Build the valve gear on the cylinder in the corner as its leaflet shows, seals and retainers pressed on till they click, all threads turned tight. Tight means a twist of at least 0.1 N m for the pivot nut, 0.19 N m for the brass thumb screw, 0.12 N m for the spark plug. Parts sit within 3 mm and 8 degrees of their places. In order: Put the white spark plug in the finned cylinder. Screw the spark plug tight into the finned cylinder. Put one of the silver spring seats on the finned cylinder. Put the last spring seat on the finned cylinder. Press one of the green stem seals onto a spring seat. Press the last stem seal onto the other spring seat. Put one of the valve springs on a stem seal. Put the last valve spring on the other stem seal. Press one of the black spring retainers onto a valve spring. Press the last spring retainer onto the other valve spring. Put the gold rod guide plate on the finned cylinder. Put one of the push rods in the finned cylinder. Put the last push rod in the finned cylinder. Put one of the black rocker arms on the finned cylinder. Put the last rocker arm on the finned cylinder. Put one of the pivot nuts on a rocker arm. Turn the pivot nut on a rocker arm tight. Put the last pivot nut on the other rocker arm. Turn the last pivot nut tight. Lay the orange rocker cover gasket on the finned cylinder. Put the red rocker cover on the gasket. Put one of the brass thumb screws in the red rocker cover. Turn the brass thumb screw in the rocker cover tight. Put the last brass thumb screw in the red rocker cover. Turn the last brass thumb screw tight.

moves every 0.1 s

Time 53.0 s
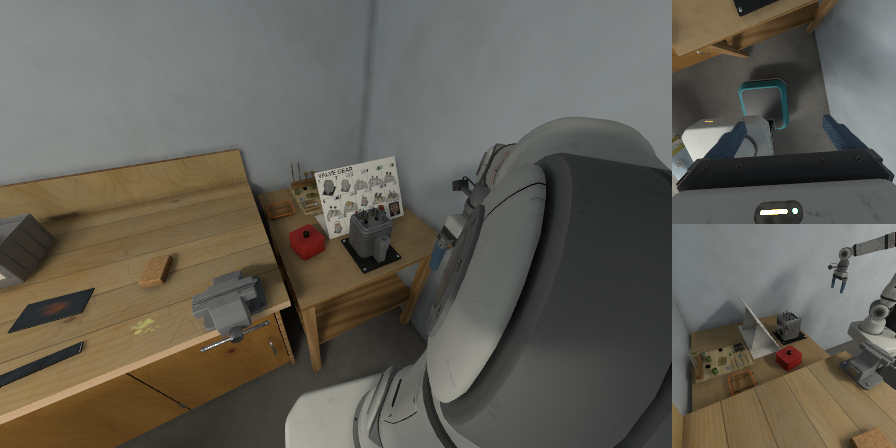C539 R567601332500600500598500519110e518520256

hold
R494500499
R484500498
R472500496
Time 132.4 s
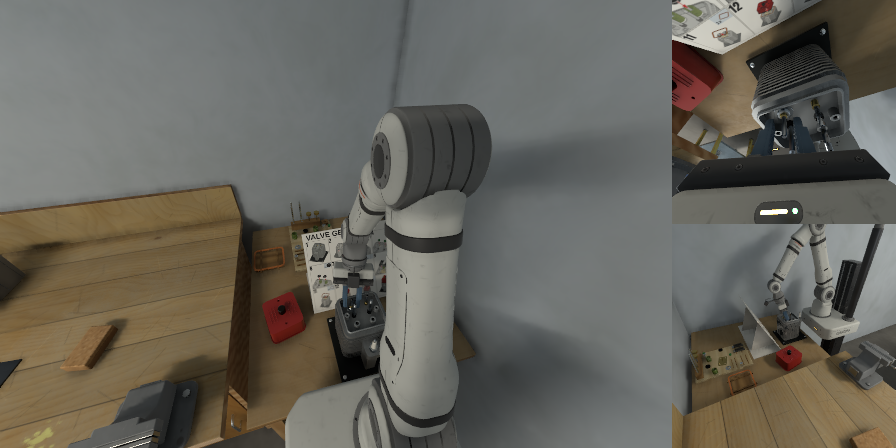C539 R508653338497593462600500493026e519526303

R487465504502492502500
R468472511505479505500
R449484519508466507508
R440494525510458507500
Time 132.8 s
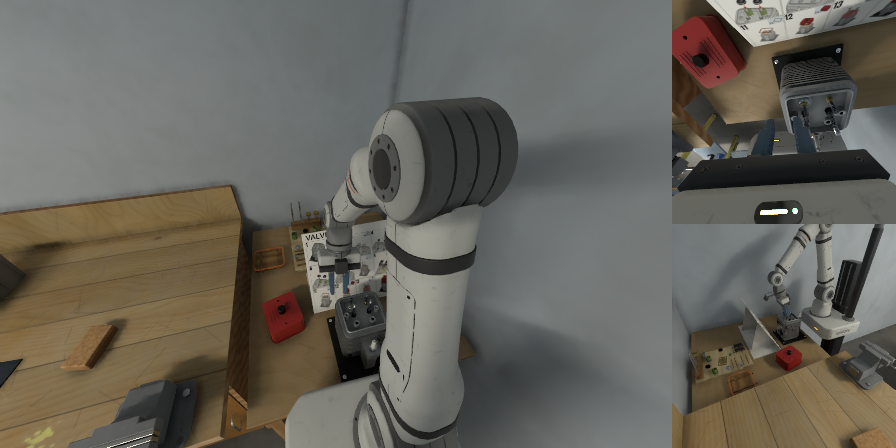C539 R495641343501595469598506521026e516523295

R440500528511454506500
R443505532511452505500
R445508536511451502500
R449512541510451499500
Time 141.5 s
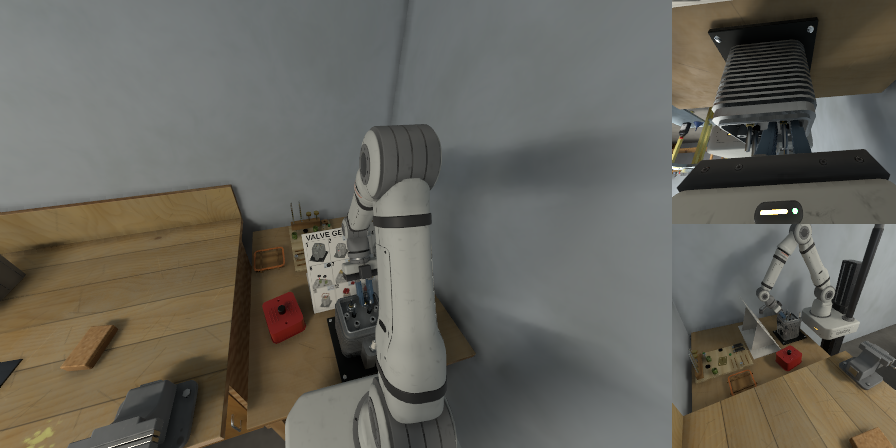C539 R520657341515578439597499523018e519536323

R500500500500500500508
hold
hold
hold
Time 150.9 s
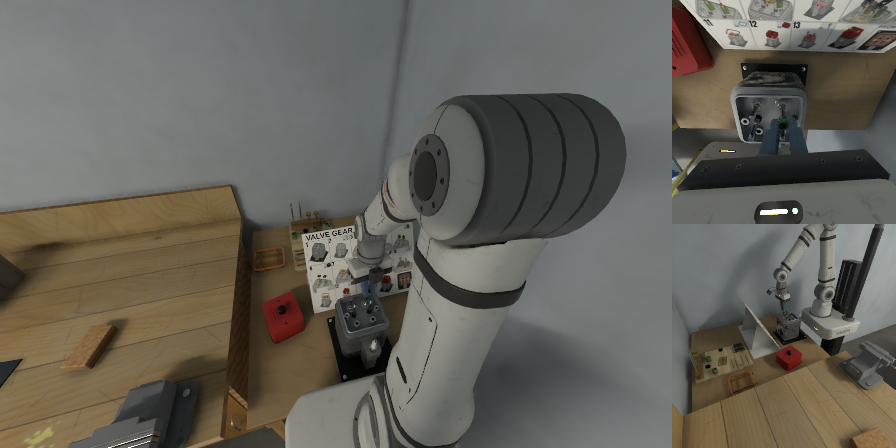C539 R520645342505599487594500534013e524520285

R500500501
hold
hold
R499502499
R499504499
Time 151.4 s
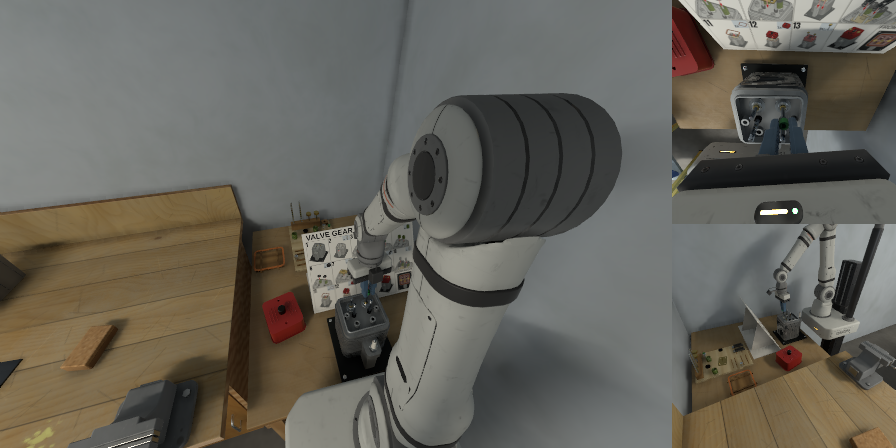C539 R520646342505599487594500534013e524521285

R499507499
R500508500
R500508500500500501500
R500506500
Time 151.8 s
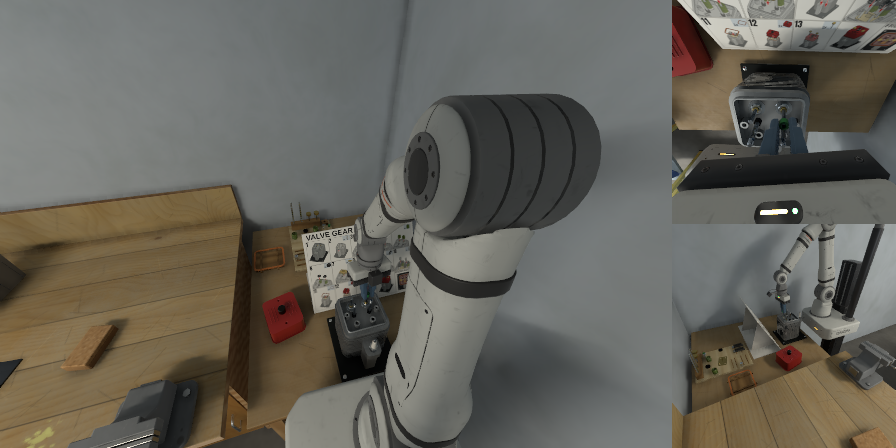C539 R520649342504599487594501534013e523521288

R500506500
hold
hold
R500503500
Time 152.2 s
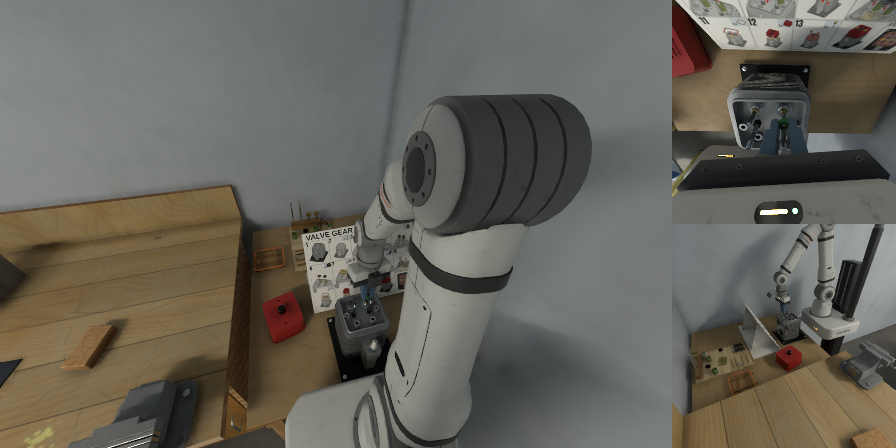C539 R520650342504599487594501534013e523521289

R500506500
R500510500
R500513500
R500515500
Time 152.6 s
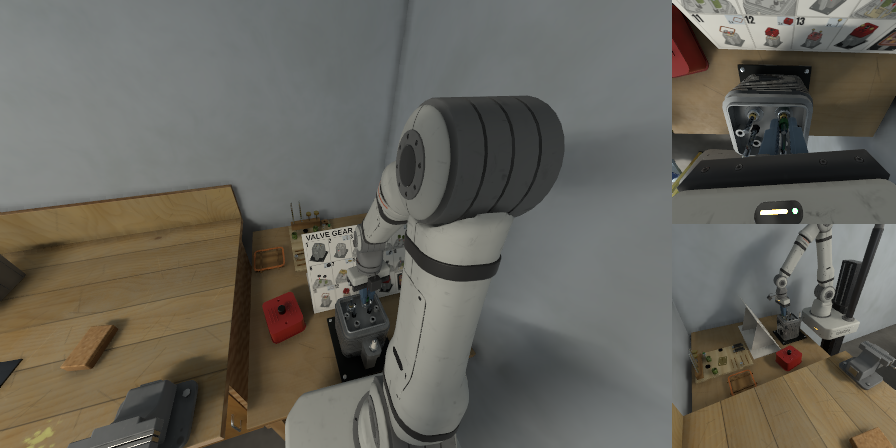C539 R520655342504599487594501534013e523522292

R500514500
R500511500
R500510500
R500511500
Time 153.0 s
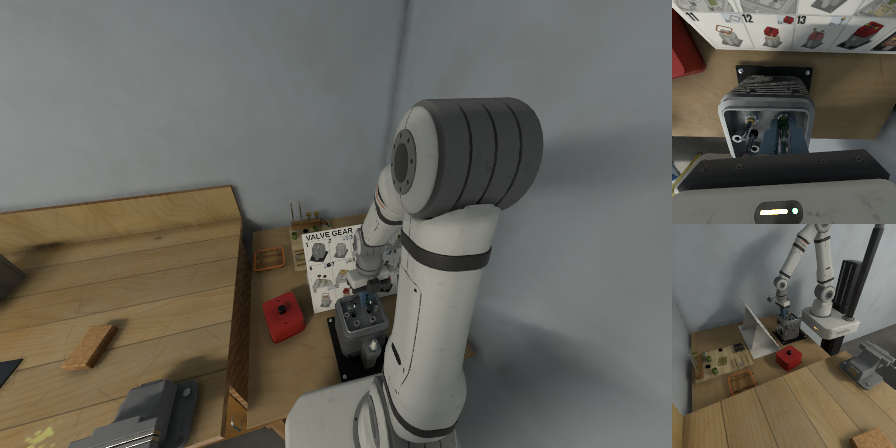C539 R520657342504599487594501534014e523523296

hold
hold
R500505500
R500502500
R500500500
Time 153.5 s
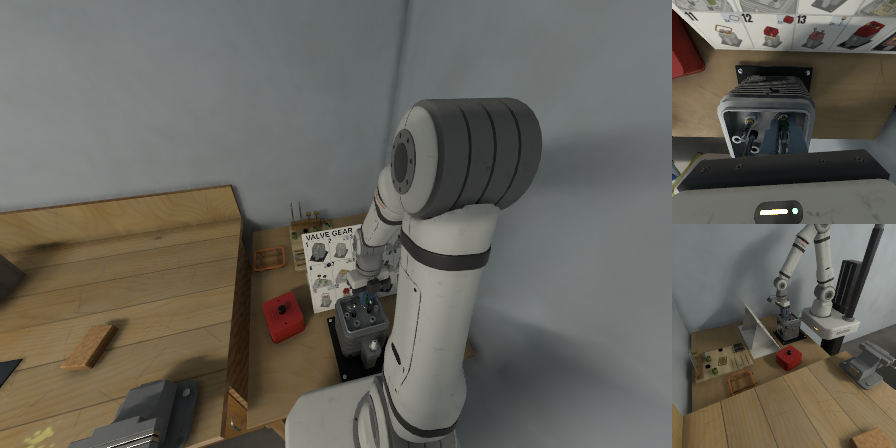C539 R520657342504599487594501534013e523523296

R500498500
hold
hold
R500497500500501500510
R500497500500501500508
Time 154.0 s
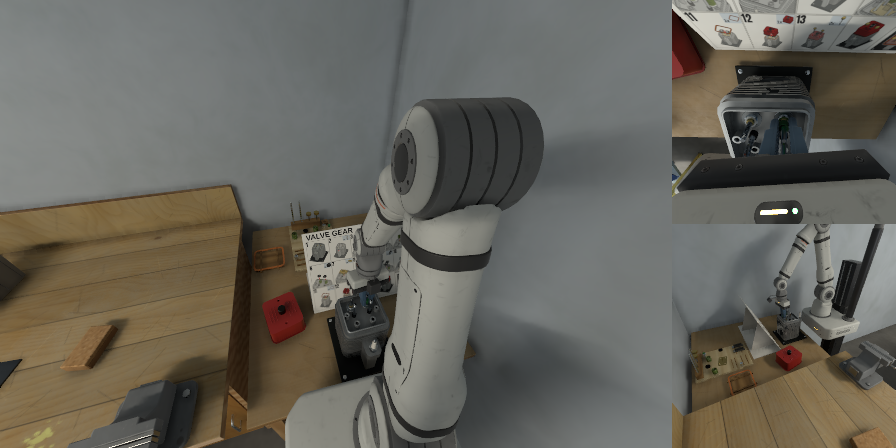C539 R520657342504599487594501533013e523523296

R500497500500500500500
hold
R500500500
hold
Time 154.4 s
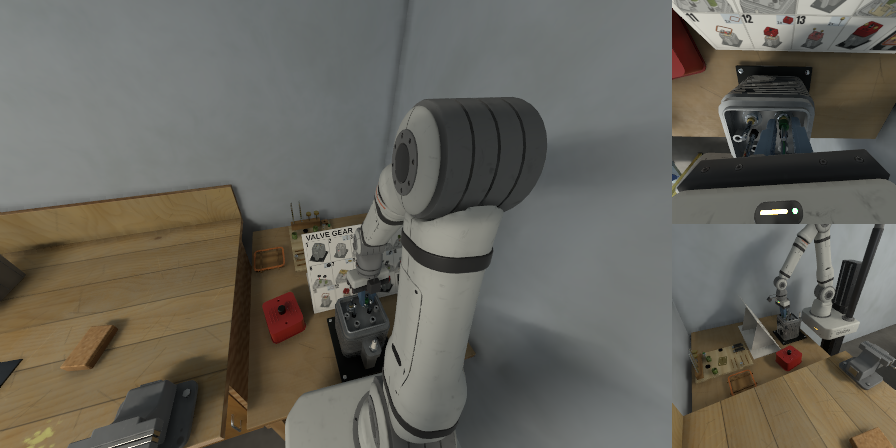C539 R520657342504599487594501534021e523523295

hold
hold
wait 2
R500490500
R500479501
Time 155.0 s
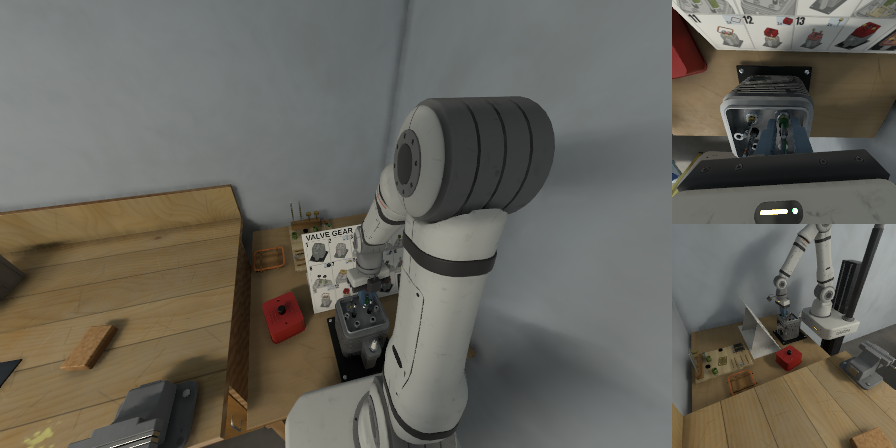C539 R520654342504599487594501534021e523523294

R499467505501503500500
R497459512502506500500
R493456528504513500500
R490457542506521501497
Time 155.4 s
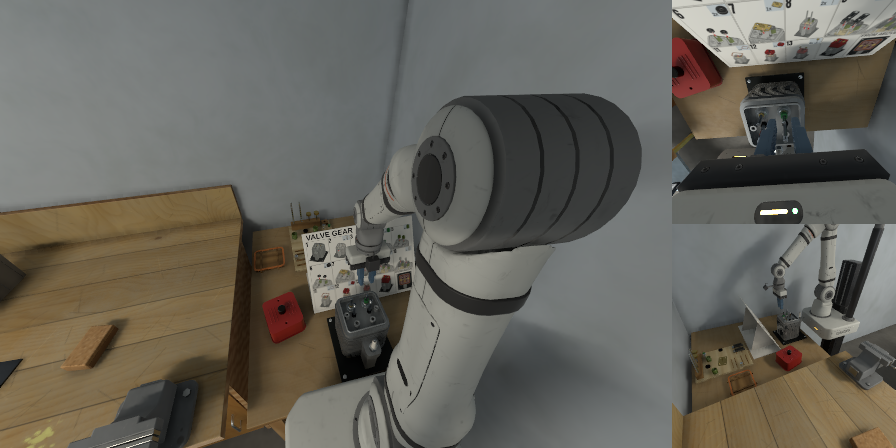C539 R518637350503600492598499520021e524520283

R488461552507527502500
R487465556507529503500
R486470559508531504500
R486476561508533506500
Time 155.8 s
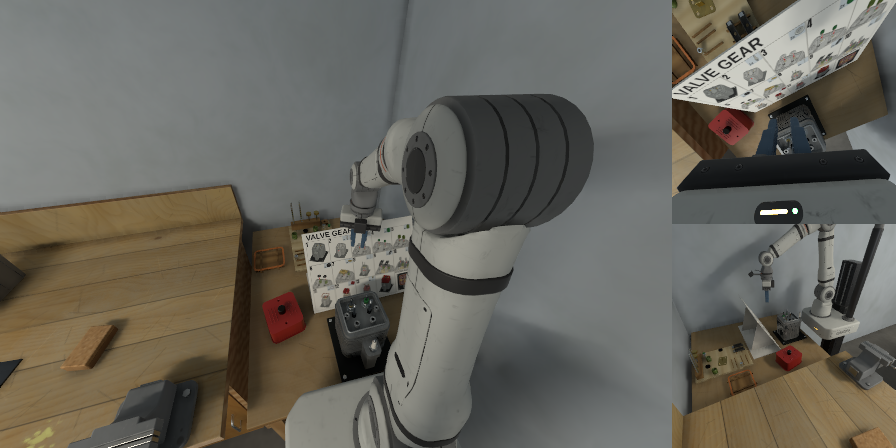C539 R513622374497600503597504477018e523521288

R485482563508536508500
R485488565507537509500
R484495566506538510500
R484503566506539511500
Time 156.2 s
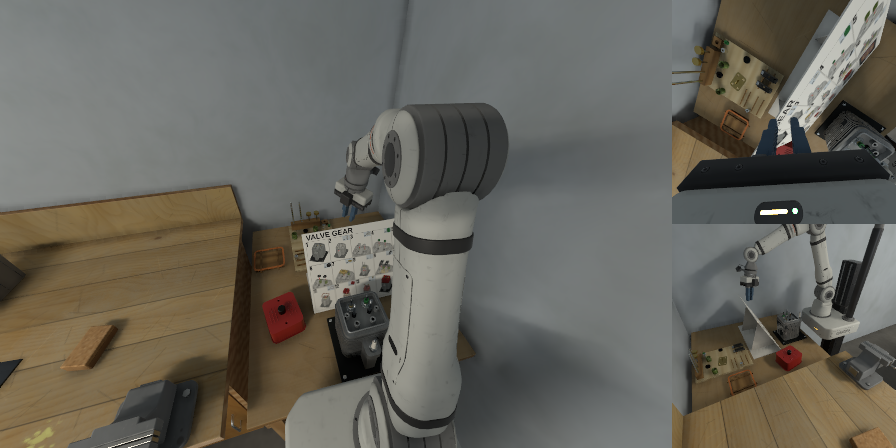C539 R507618401489598516570519431018e522525303

R485510565505539513500
R485516564504539514500
R486523562503538515500
R486529560502537516500
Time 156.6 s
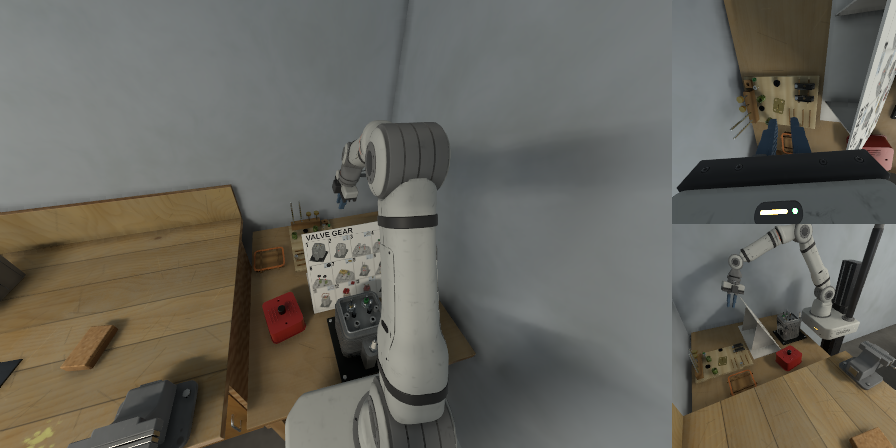C539 R501625427482594528518531407018e520535322

R487534557501536517500
R487538555501535517500
R488542552500534517500
R488545550499532517500
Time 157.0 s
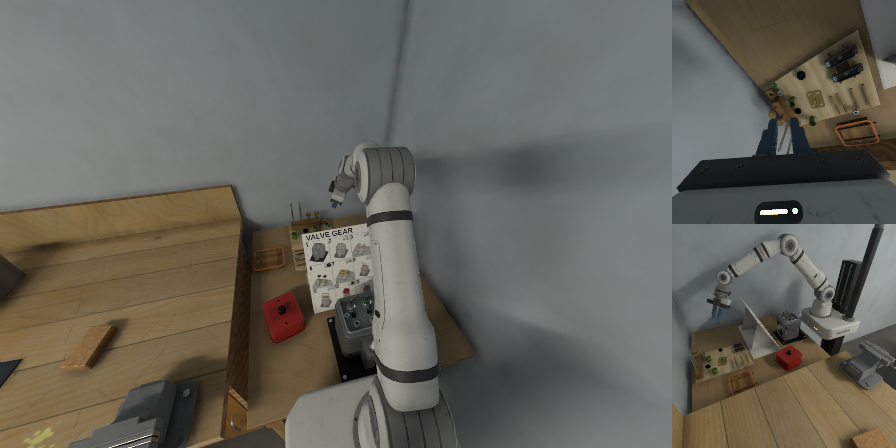C539 R496641450476589538464528411018e519550340

R489548548498531517500
R489551545498529517500
R489553542498527516500
R491553539497526515500
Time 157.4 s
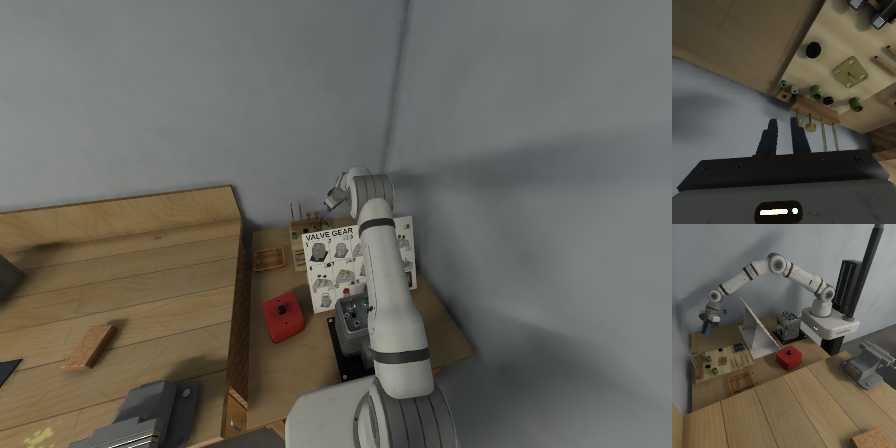C539 R491662469473585545426512434018e517572356

R492548532497521513500
R494541524498516510500
R496531513500509506500
R498523506501504502500
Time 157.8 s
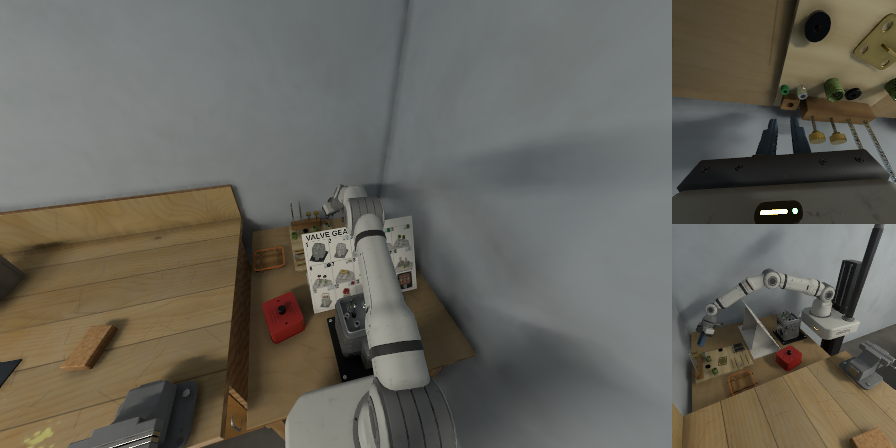C539 R489678477472583548414500449018e516591364

R500513502
R500505500500501500500
hold
hold
hold
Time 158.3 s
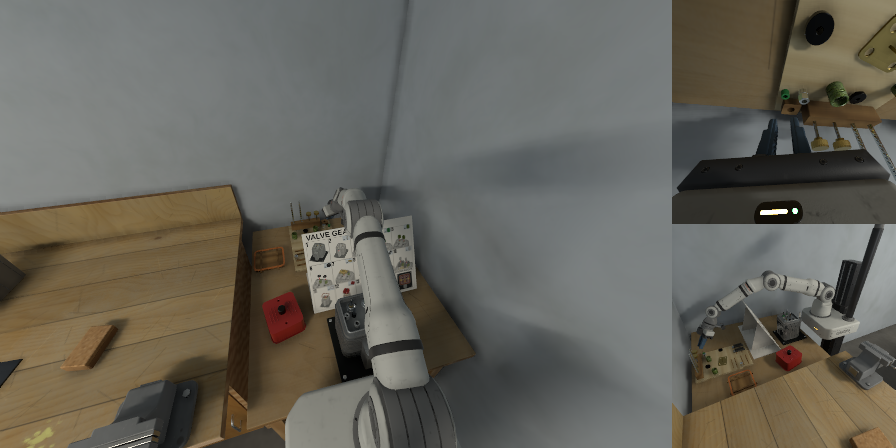C539 R489680478472583549413500450018e515594364

hold
hold
R501500499
hold
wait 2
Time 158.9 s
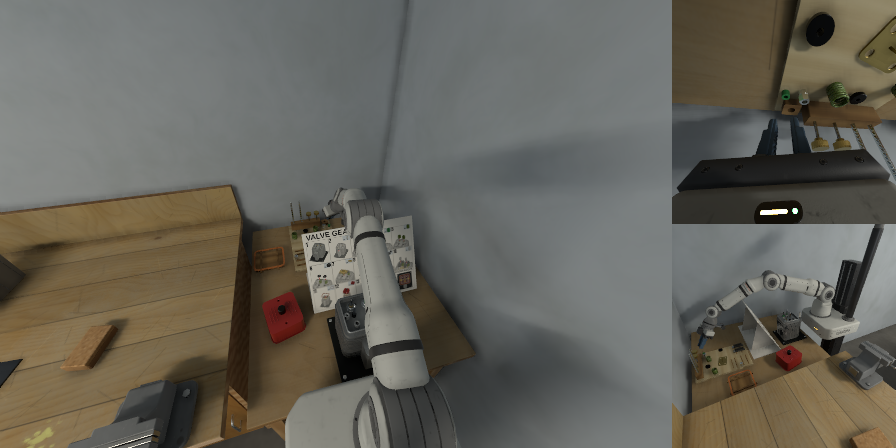C539 R489680477472583549413500450018e515594364

R499508498
R498516497
R498519498
R499515499
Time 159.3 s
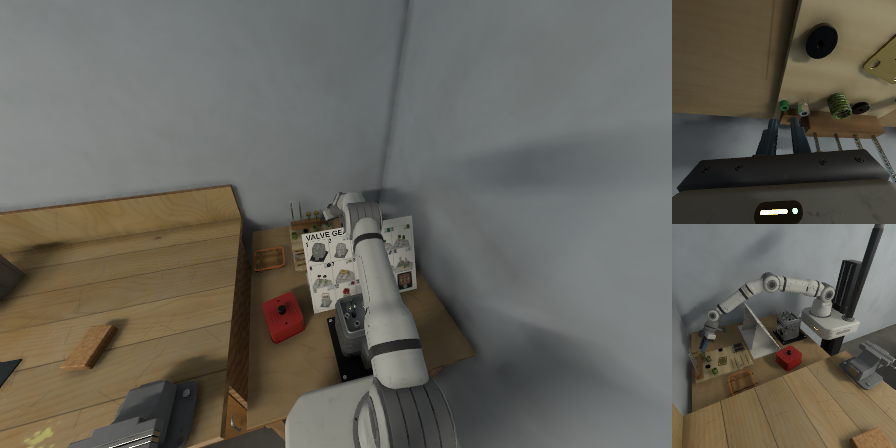C539 R489685477472583548413500450018e515596365

R500512499
R499508499
R499504499
hold
